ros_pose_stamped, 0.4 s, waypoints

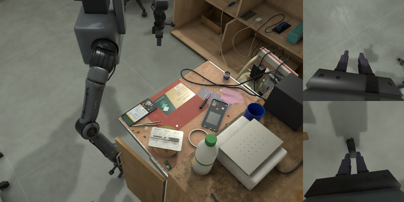R 76 -445 48, 0 0 -100, -90 44 0, 20. L 294 264 536, 0 0 -100, 0 -100 0, 32. Camera 308 -1095 1696, -3 60 -80, 100 4 -1
right_pose: {position: {x: 0.0762, y: -0.4447, z: 0.0482}, orientation: {x: 0.530, y: -0.848, z: 0.001, w: 0.001}}
right_gripper: {position: 0.0203}
left_pose: {position: {x: 0.2944, y: 0.2639, z: 0.5364}, orientation: {x: 1.000, y: 0.001, z: -0.001, w: 0.000}}
left_gripper: {position: 0.0318}

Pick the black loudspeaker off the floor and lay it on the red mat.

right_pose: {position: {x: 0.0700, y: -0.4135, z: 0.0634}, orientation: {x: 0.530, y: -0.848, z: 0.000, w: 0.000}}
right_gripper: {position: 0.0173}
left_pose: {position: {x: 0.2949, y: 0.2643, z: 0.5365}, orientation: {x: 1.000, y: 0.000, z: 0.000, w: 0.000}}
